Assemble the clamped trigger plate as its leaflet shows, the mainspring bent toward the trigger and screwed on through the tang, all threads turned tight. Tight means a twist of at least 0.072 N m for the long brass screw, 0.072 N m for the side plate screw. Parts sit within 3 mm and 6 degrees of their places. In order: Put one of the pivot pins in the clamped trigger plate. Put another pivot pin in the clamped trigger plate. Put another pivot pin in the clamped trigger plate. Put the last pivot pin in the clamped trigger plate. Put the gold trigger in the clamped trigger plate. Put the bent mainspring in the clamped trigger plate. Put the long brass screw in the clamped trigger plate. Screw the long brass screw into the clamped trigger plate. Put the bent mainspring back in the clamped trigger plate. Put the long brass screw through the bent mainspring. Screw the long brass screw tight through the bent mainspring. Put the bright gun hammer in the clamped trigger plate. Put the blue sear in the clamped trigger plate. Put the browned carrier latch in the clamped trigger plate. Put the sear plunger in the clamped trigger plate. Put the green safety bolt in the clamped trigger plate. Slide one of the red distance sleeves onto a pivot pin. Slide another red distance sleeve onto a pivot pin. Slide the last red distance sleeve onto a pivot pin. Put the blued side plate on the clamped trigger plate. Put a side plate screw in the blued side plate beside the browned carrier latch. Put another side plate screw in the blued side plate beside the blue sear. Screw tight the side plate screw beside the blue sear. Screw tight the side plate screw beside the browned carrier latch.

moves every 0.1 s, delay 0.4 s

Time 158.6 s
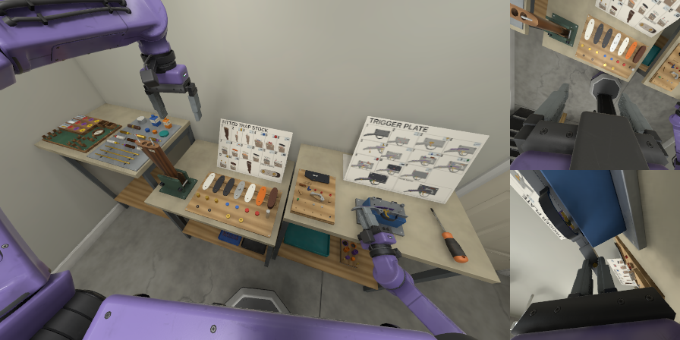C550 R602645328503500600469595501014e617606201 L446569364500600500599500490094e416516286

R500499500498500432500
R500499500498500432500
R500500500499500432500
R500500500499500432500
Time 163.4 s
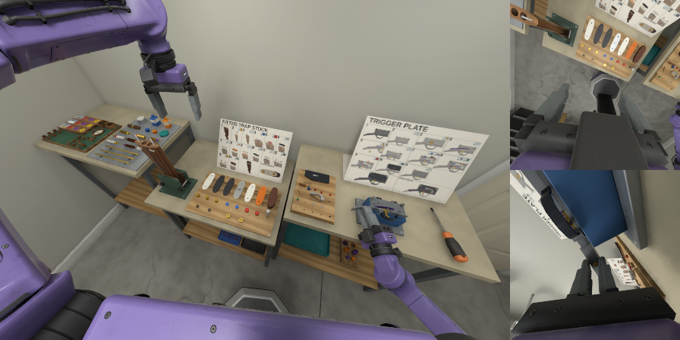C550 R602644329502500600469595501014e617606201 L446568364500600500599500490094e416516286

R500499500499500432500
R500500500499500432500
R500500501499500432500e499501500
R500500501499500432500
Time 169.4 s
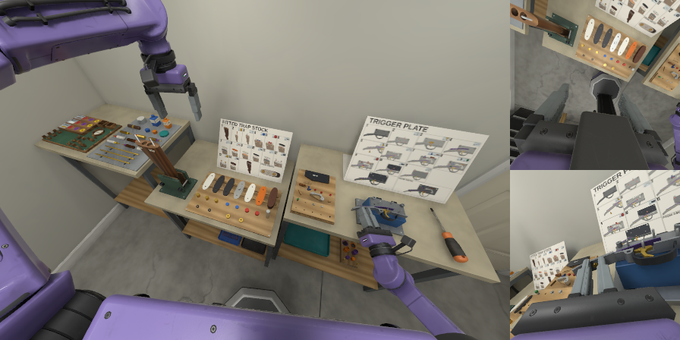C550 R602644329503500600600492497014e616607200 L446569364500600500599500490094e416516286

R501501501498500432500
R501501501499500432500
R501500501499500432500
R500500501499500435486e496504498
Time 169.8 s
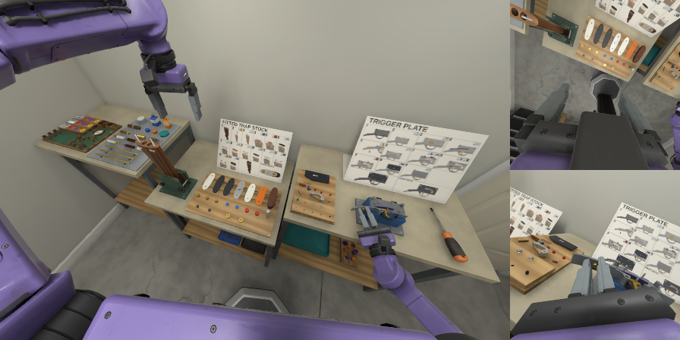C550 R602644329503500600562422499014e615607200 L446569364500600500599500490094e416516286

R500500501499500454500
hold
hold
R500500500500500503500
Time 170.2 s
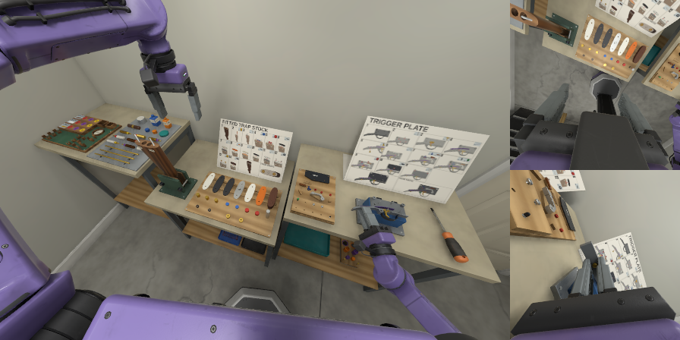C550 R602644329503500600487401500008e614609199 L446569364500600500599500490094e416516286

R500500500500500523500
R500500501501500545500
R500500501501500561500
R500500501501500566500
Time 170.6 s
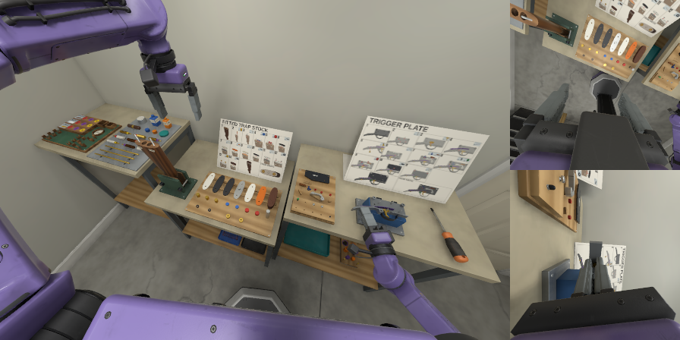C550 R602645329502500600476403501008e614609199 L446569364500600500599500490094e416516286

R500500501501500567500
R500500501502501568500e504497503
R500500501502501568500
R500500501502500568500
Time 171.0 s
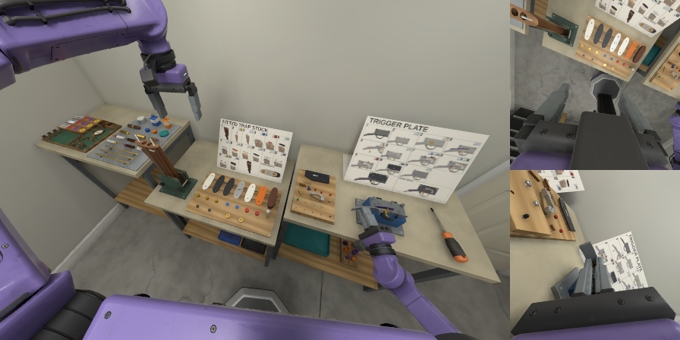C550 R602645329502500600546411499008e615608199 L446569364500600500599500490094e416516286

R500500501501500568500
R500500501501500568500
R500500501501500568500
R500500501501500568500
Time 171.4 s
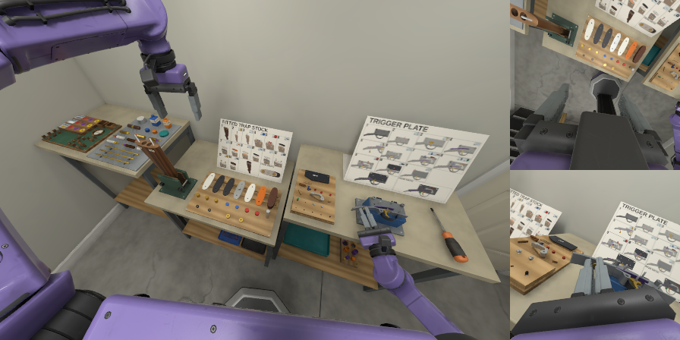C550 R602645329503500600596474497008e616607200 L446569364500600500599500490094e416516286

R500500501501500568500
R500500501501501568500e501499501
R500500501501501568500
R500500501501501569500
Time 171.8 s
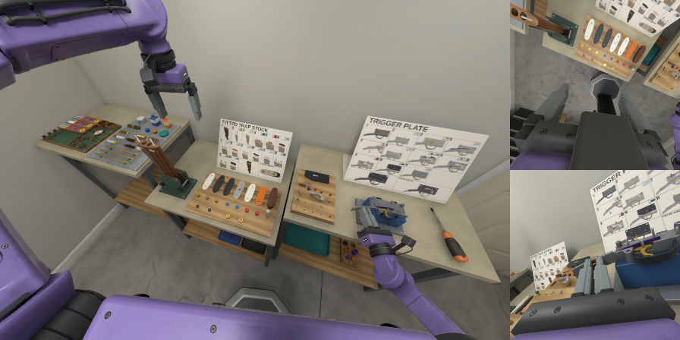C550 R602645329502500600590544498008e616606201 L446569364500600500599500490094e416516286

R500500501502501569500
R500500501502500565500
R500499501501500545500
R500499501500500523500
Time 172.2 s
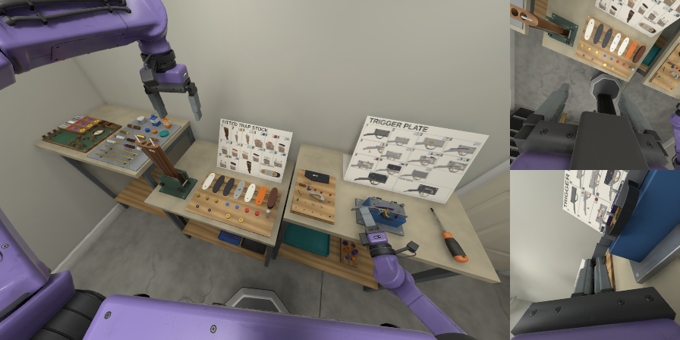C550 R602645329503500600529596499008e617606201 L446569364500600500599500490094e416516286

hold
hold
hold
R500500501500500500510
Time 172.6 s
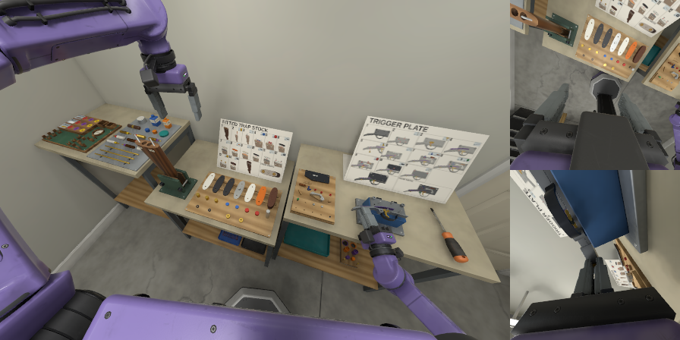C550 R602645329503500600469595500008e616606201 L446569364500600500599500490094e416516286

R500500501500500500506
hold
hold
R500500501500500487500e501500502
R500500501500500465500
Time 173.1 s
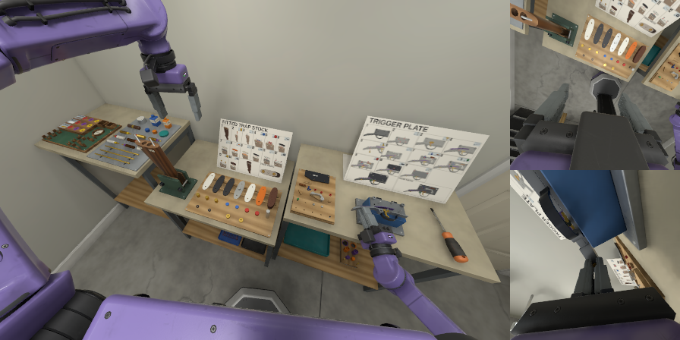C550 R602644329503500600469595500014e616606201 L446569364500600500599500490094e416516286

R500500501499500445500
R500501501499500435500e500501501
R500500501499500432500
R500500501499500432500
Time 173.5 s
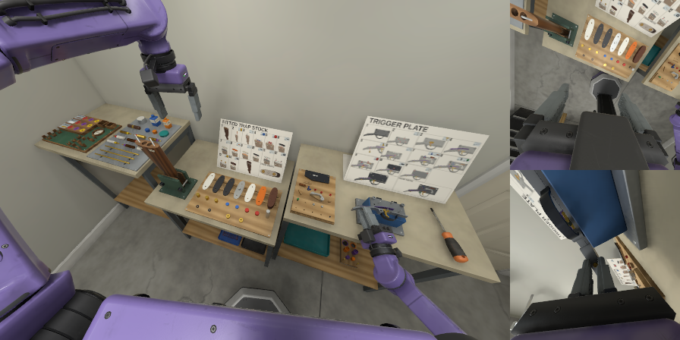C550 R602644329503500600483598500014e617606201 L446569364500600500599500490094e416516286

R500500501498500432500e499501500
R499500501498500432500
R499501502498500432500
R500501502499500432500e499502501
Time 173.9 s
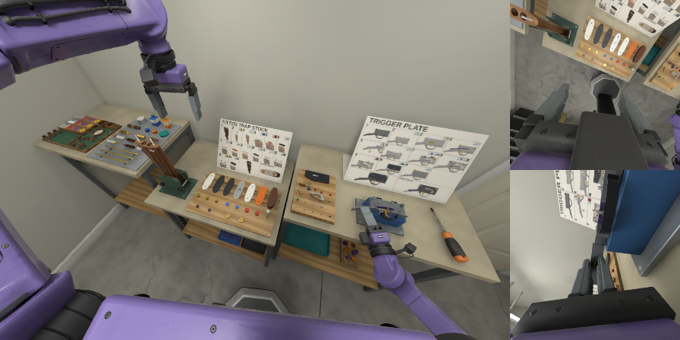C550 R602644329502500600550587499014e616606201 L446569364500600500599500490094e416516286

R500501502499500432500
R500501501499500432500e500501500
R500501501498500432500
R500501501498500431500
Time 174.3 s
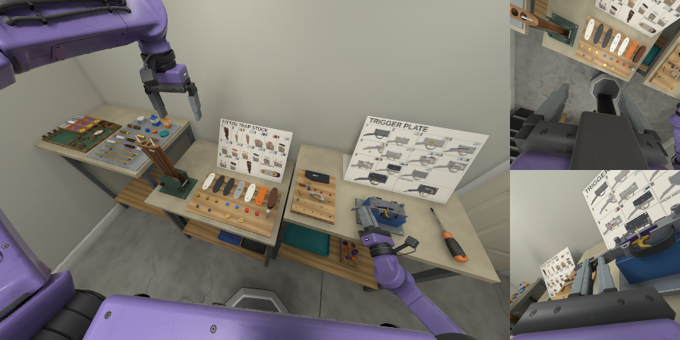C550 R602644329502500600599513498014e616607201 L446569364500600500599500490094e416516286

R500500502498500431500
R501500502499500432500e497503500
R501501502499500432500
R501501502499500432500e497503499
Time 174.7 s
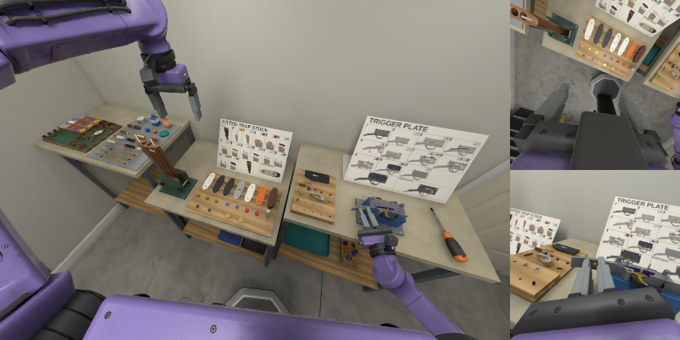C550 R602644329502500600583445498014e616607200 L446568364500600500599500490094e416516286

R500501501499500444486
R501500501499501466500
hold
R500499501500500496500
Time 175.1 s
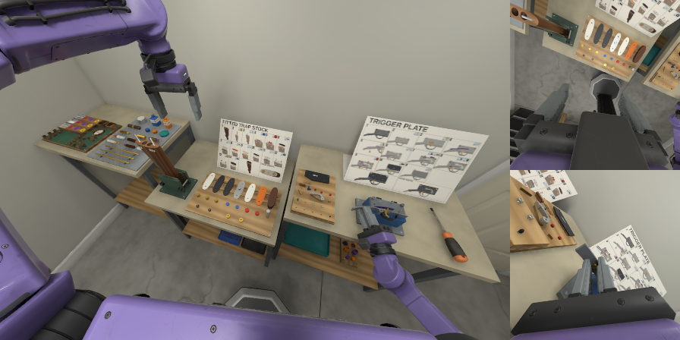C550 R602645329502500600505400500014e614608199 L446569364500600500599500490094e416516286

R500500501500500512500
R500500501501500534500e505496503
R500500501501500555500
R500499501502500565500
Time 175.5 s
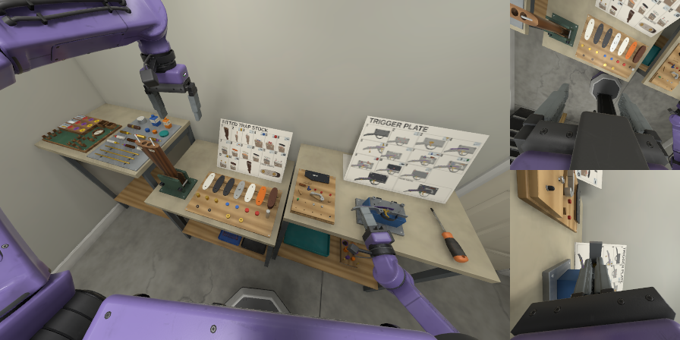C550 R602645329503500600475403501008e613609199 L446569364500600500599500490094e416516286

R500500501502500568500
R500500501502500568500
R500500501501500569500
R499500501501501569500
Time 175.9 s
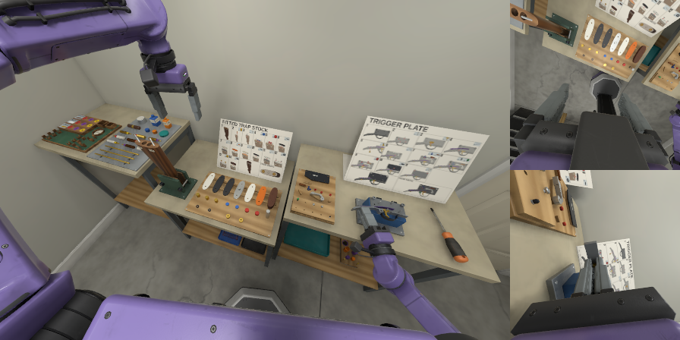C550 R602645329503500600517401500008e615608199 L446569364500600500599500490094e416516286

R499500501501501569500e502498502
R499500501501501568500
R499500501501500568500
R499500501502500568500
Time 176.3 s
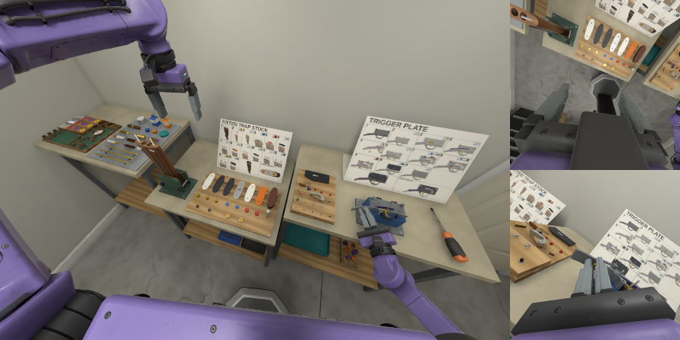C550 R602644329502500600584445498008e616607200 L446569364500600500599500490094e416516286

R499500501502500569500
R499500501502500569500
R499499501502500569500
R499499501502500568500
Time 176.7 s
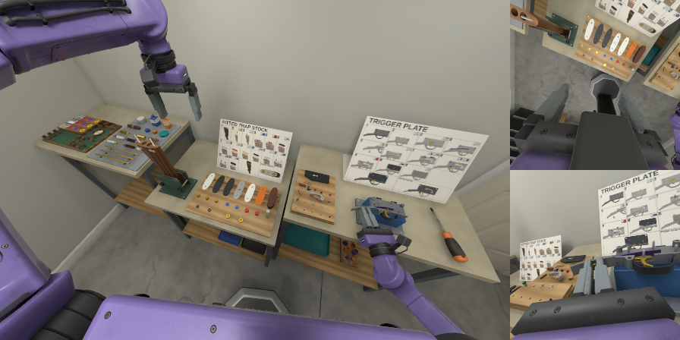C550 R602645329503500600594534497008e616607200 L446569364500600500599500490094e415516286

R499499501501500568500e503498503
R499499501501500568500
R499499501501500556500
R500499501501500535500
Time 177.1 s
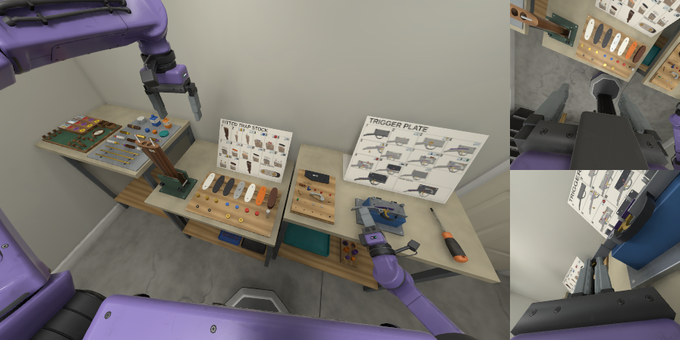C550 R602645329503500600548588499009e616607200 L446569364500600500599500490094e416516286

hold
R500500501
hold
hold
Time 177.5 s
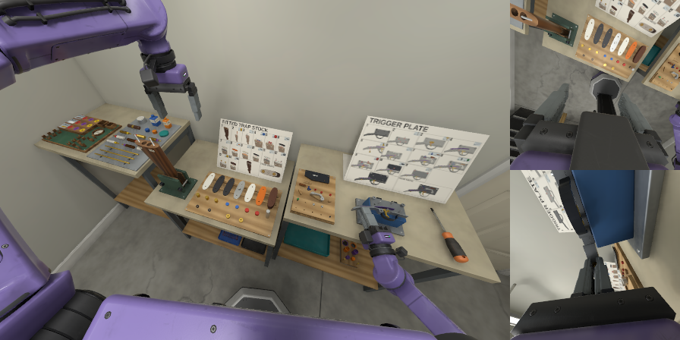C550 R602644329503500600472596500008e617606201 L446569364500600500599500490094e416516286

R500500501500500499510
R500500501500500499506
hold
hold
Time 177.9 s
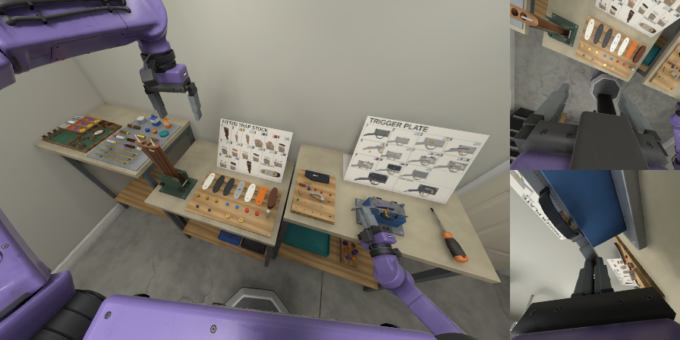C550 R602645329503500600469595501008e617606201 L446569364500600500599500490094e416516286

R500500498
R500499493
R500500489500500489500
R500500489500500469500
R499500491499500450500e499495495
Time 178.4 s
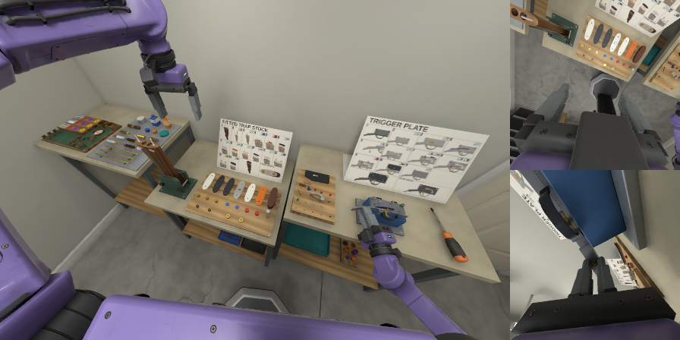C550 R602644329503500600469595500014e617606201 L446569364500600500599500490094e416516286

R500500493499500441500
R500500494499500438500
R500500494499500438500
R499500494499500437500
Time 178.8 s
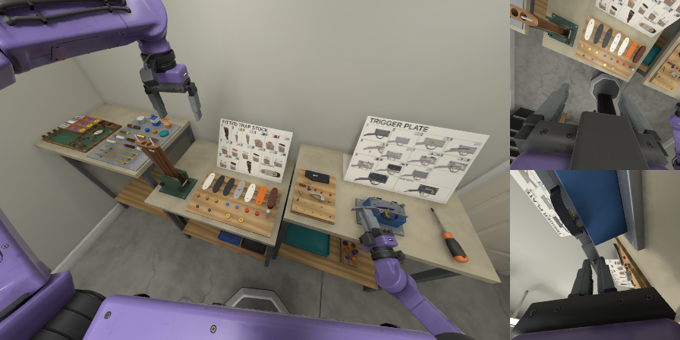C550 R602645325503500600490599500014e616604198 L446569364500600500599500490094e416516286

R499500493499500437500
R500500493499500437500
R500500494499500438500e496499493
R500500494498500438500e496499493
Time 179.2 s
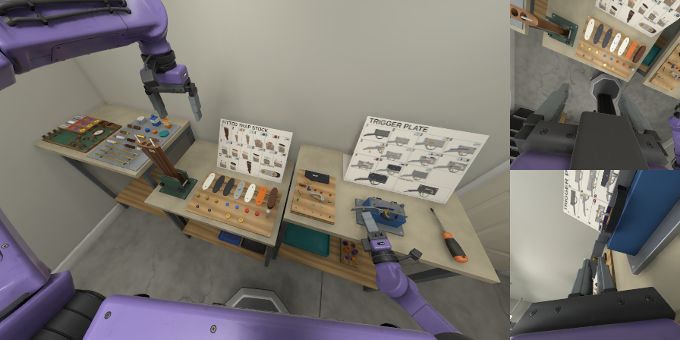C550 R602645323503500600560580498014e615604196 L446569364500600500599500490094e416516286

R500500494498500438500
R496499494495496446500
R490497495489490461500
R484497496482485477500
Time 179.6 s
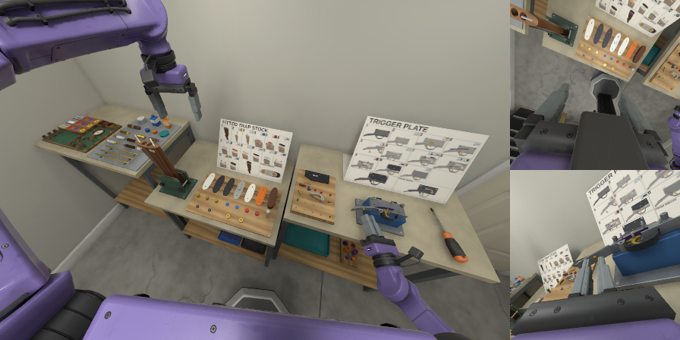C550 R602645321503500600599517497014e613604194 L446569364500600500599500490094e416516286

R481497497479484487500
R479496499480483492500e494496491
R481497500482485494500e489509493
R481498501482485493500e497509502
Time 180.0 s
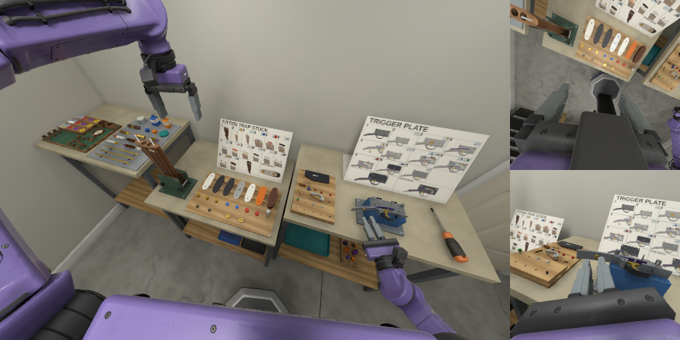C550 R600644319498508600591459505014e614599191 L446569364500600500599500490094e416516286

R480500503479484491500e513500516
R478500505477482489500e529487530
R476500507477482487500
R477501508478483488500
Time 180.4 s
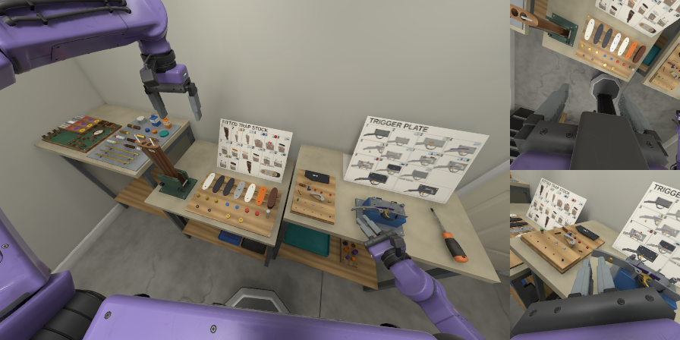C550 R593643319481532593582454533014e612600188 L446569364500600500599500490094e416516286

R479501509479486490500
R483501510480490493513
R486501512480496497500
R490501512480501499500
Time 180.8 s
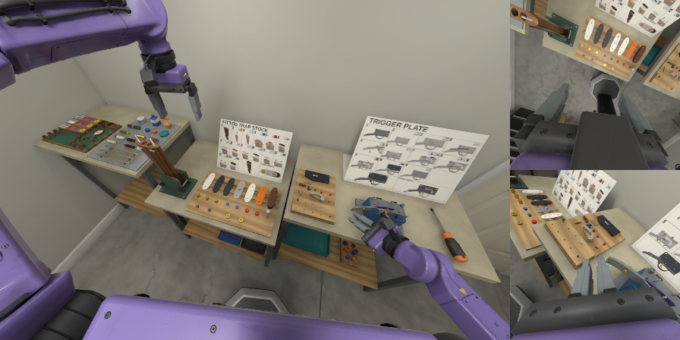C550 R586643320469558575567456561014e622594201 L446569364500600500599500490094e415516286

R492501512481504500500
R493501512482506500500
R493502513483507500500
R494502514483510500500
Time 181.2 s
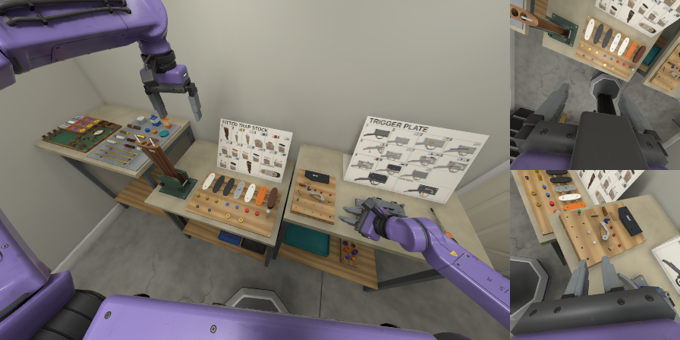C550 R579644325467578553557471577027e632583221 L446569364500600500599500490094e416516286

R494503515482512499500
R495503517481515498500
R494503519480517497500
R493503522480520495500
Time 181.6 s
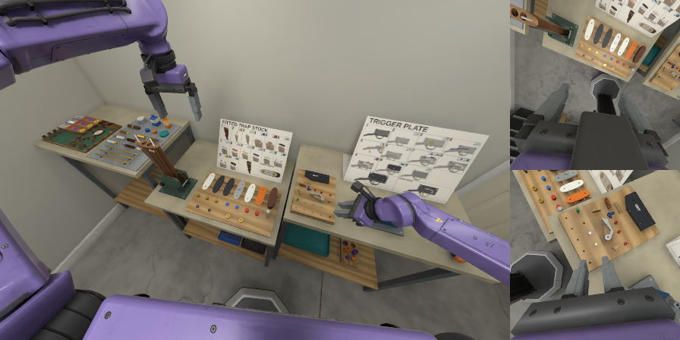C550 R577644329471588538563488576027e633568240 L446569364500600500599500490094e416516286

R493504525482524493500
R493505527483527490500
R494507528484529488500
R494511525486526489500
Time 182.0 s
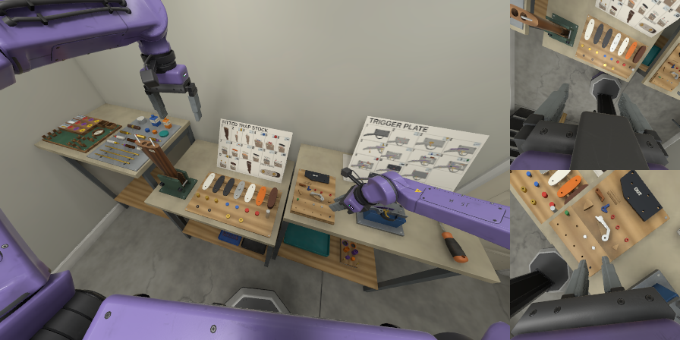C550 R576646335478595523576502566027e627557260 L446569364500600500599500490094e416516286

R495518518491518492500
R497519509495510495500
R499513503
hold
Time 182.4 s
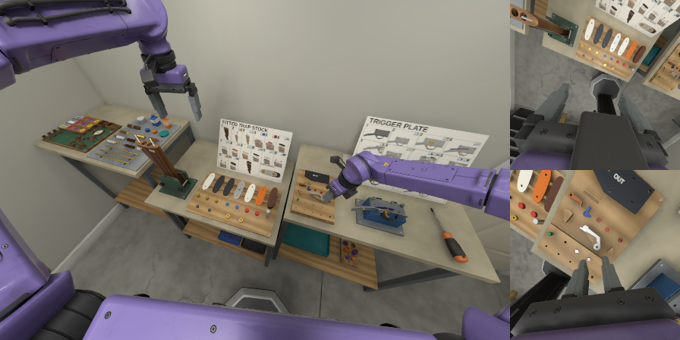C550 R574648344494600506593503537027e613552280 L446569364500600500599500490094e416516286

hold
hold
hold
R501507500
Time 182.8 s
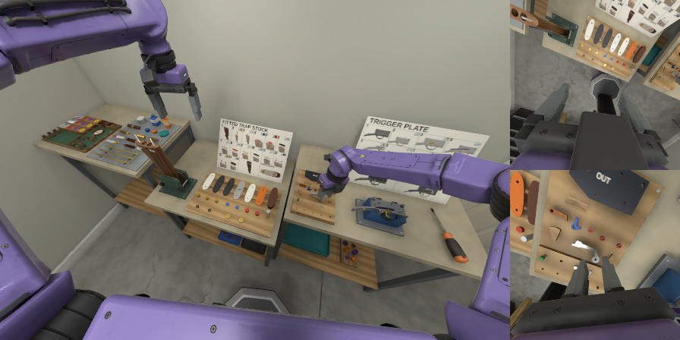C550 R572653348501600499597500525027e608554286 L446569364500600500599500490094e416516286

R501513500
R501516499
R501513499
R500508500
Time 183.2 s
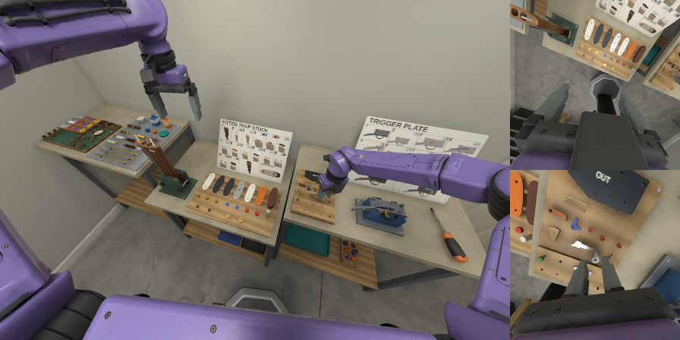C550 R572653348501600500597500525027e608555286 L446569364500600500599500490094e416516286

R500504500
hold
R500500500500500500473
hold
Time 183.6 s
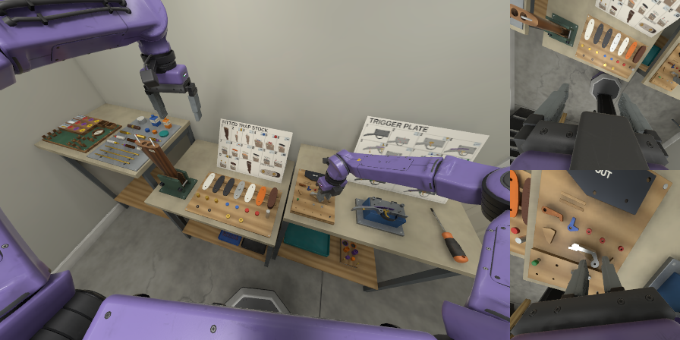C550 R573658347500600500597500525027e608557287 L446569364500600500599500490094e416516286

hold
hold
hold
hold
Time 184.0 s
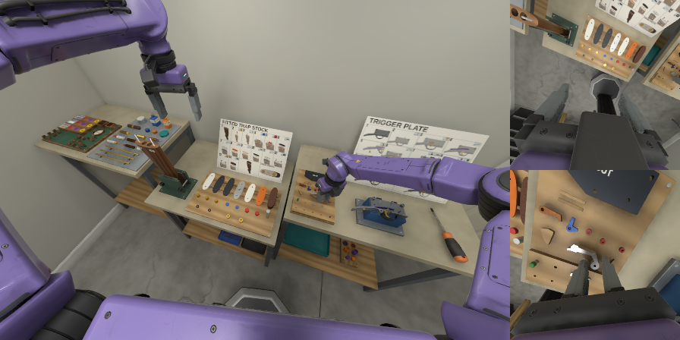C550 R573659348500600500597500525015e608557287 L446569364500600500599500490094e416516286

R500495500
R501489499
R505477498
R513468495
R529461490
R544461484
